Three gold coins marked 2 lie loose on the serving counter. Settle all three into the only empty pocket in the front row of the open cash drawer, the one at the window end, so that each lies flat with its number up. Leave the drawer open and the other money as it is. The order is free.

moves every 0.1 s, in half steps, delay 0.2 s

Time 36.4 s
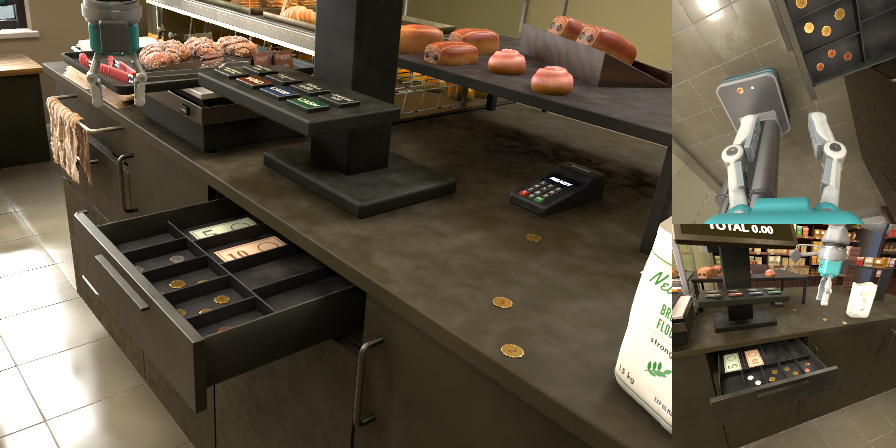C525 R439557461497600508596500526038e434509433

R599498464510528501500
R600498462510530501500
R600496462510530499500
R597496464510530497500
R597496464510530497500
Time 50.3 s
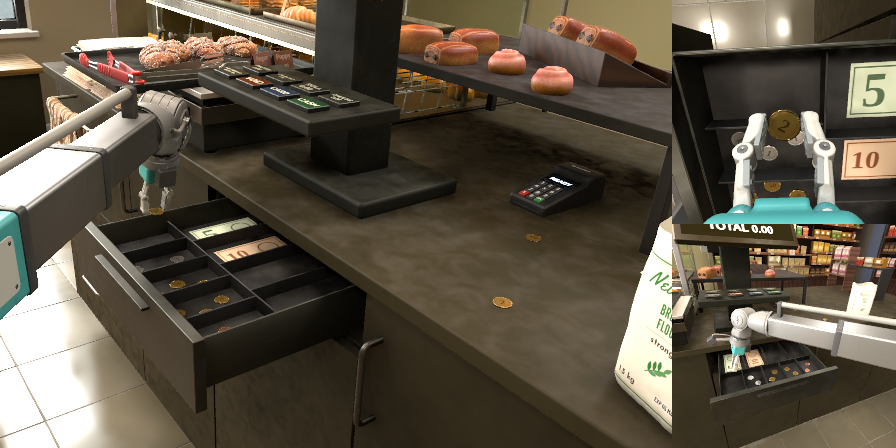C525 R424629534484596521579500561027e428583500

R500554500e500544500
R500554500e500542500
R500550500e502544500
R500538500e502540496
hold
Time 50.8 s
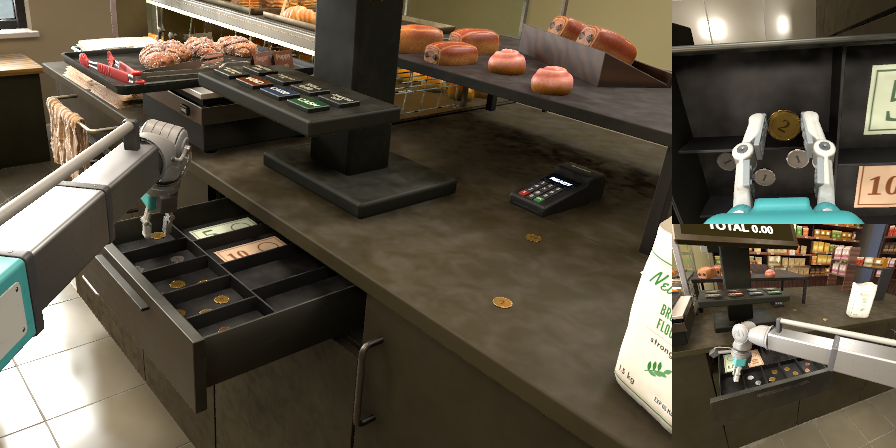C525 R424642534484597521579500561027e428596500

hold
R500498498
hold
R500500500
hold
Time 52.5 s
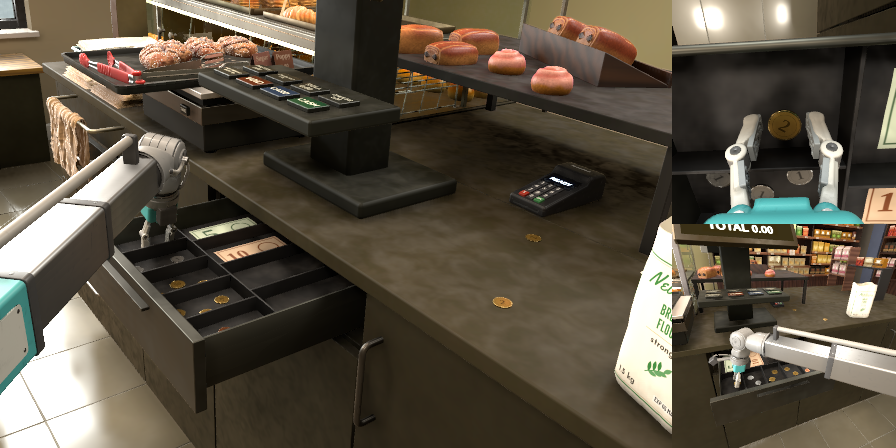C525 R423646535488598517579500561035e427598502

R500456500e502460500
R500444500e502456498
R500444500e502456498
R500442500e502456498
R500444500e502456500
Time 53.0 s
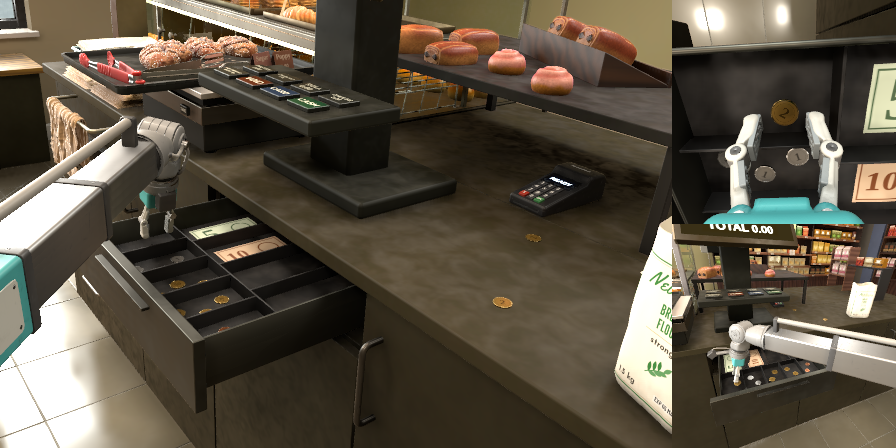C525 R423637535487598518579500561035e427588502

R500444498e500456500
R500446498e500456502
R500456500e500458504
R500472500e498472506
hold
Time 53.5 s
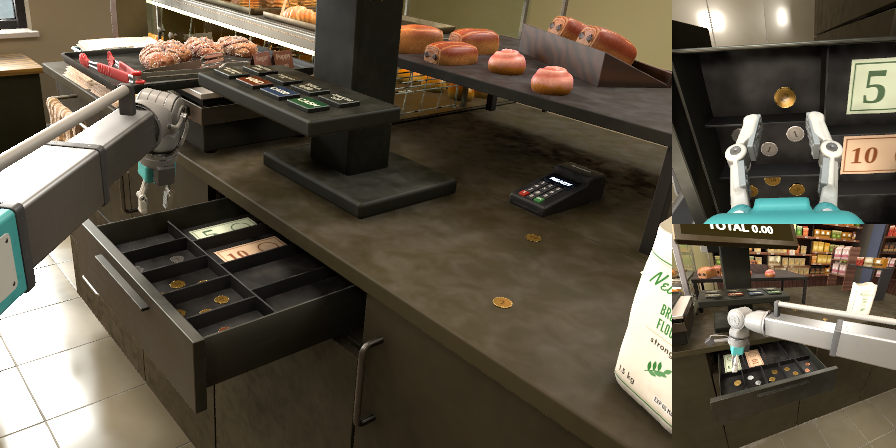C525 R423624534487598518579500561035e427575502

hold
hold
hold
R509500485500502500505
R521500468
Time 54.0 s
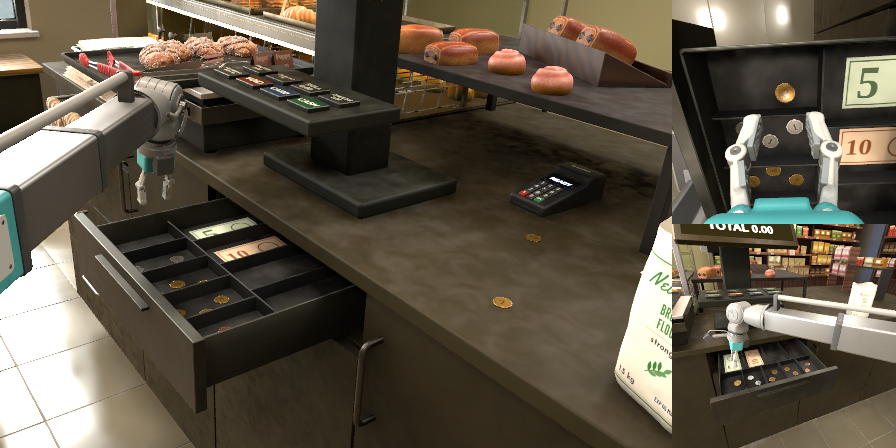C525 R423622534488598517579500561035e427574502

R536498451500506500500
R547498440500510500500
R562500431500514500500
R570500428500518500500
R576500428500520500500
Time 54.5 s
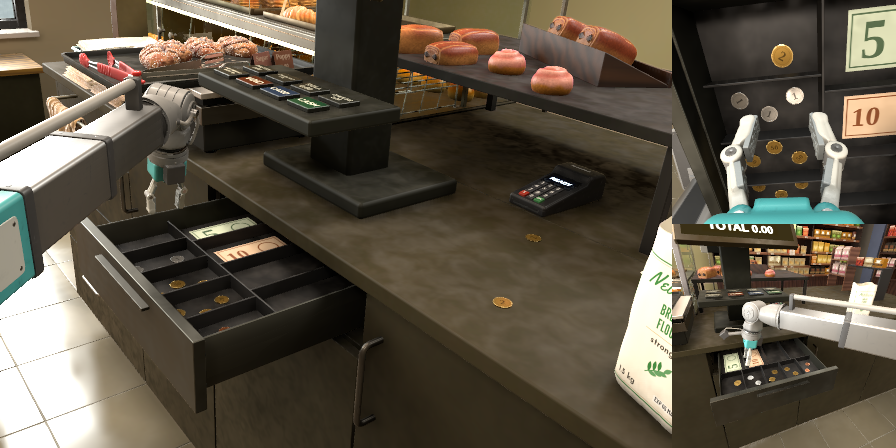C525 R434622521489598518584500555040e436574488

R580498432500520500500
R584498437500524500500
R583498439502526502500
R585498443508526503500
R587496445512526503500
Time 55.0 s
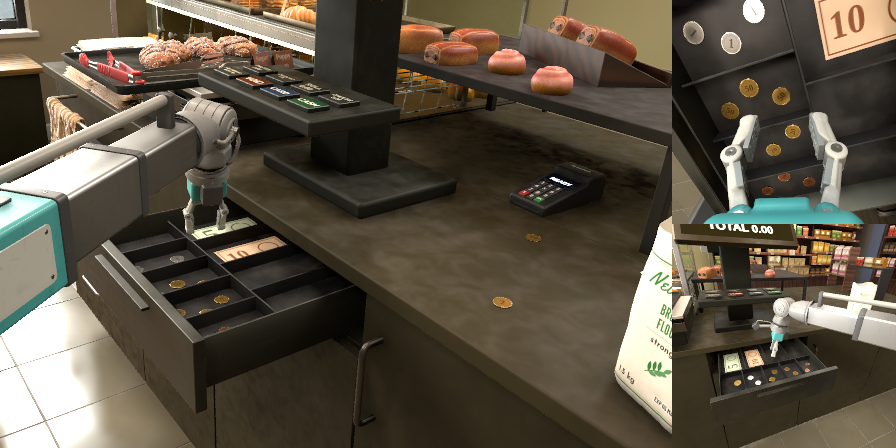C525 R456622502492597521594500535040e453574468

R585492447514528503500
R585490449514528503500
R586490453516528501500
R586490455516528499500
R586492455514530499500
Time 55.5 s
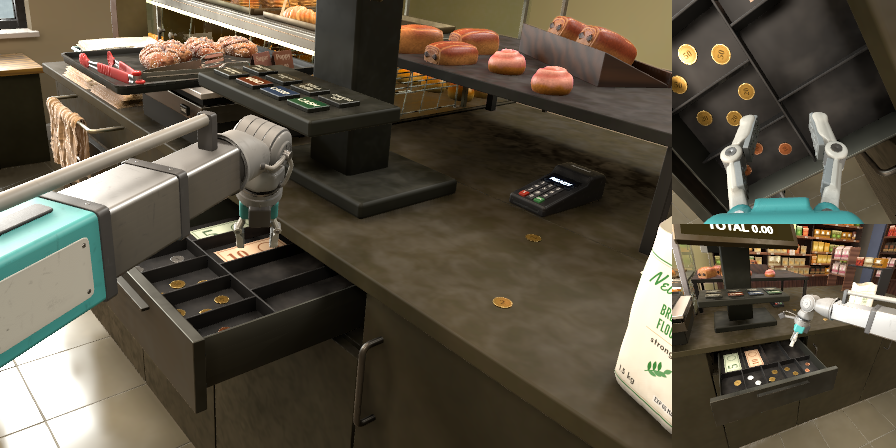C525 R480620488496593536600500510040e471574448

R588492457512530499500
R592492458508530499500
R594494458506530499500
R594498460502530498500
R596500462500528500500
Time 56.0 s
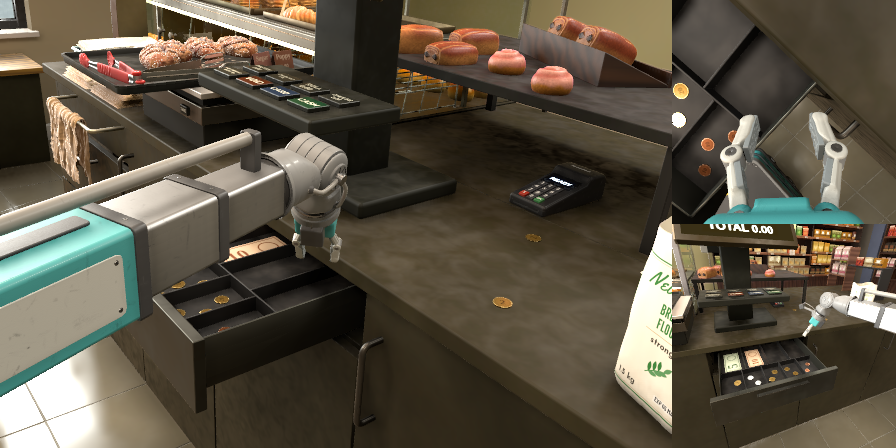C525 R502618476507589544599500484040e484574436

R597500464500528500500
R599500464500528500500
R599500464498524498500
R599500464498524498500
R599500466500522500500
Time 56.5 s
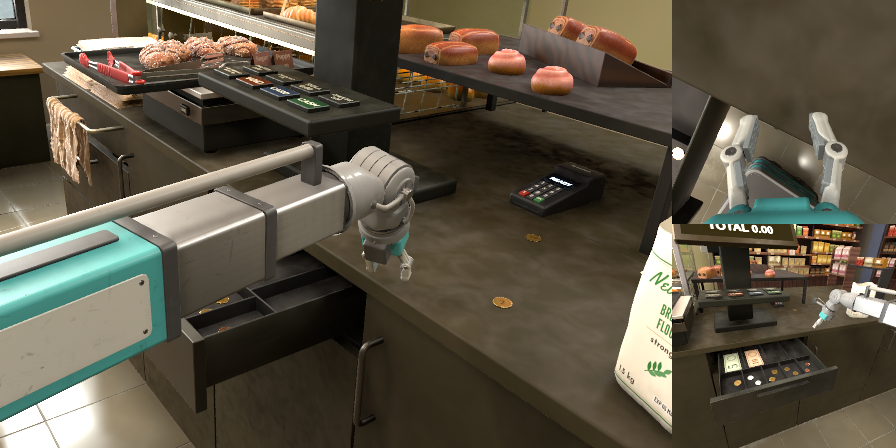C525 R532618465519589541590500457040e506574427

R597500468500518500500
R589500471500516500500
R578500474500512498500
R562498479500508498500
R548500484500506500500
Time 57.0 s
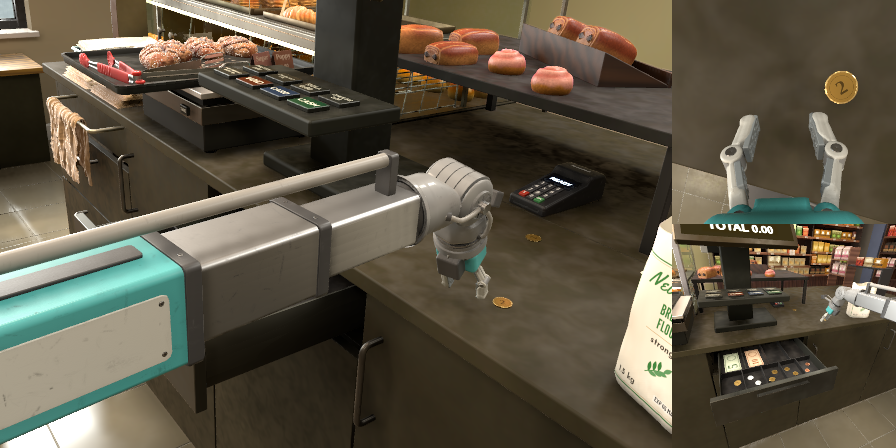C525 R557618456526589538582500443040e526574422

R531500489
R517500493498502500500
R508500497
hold
hold
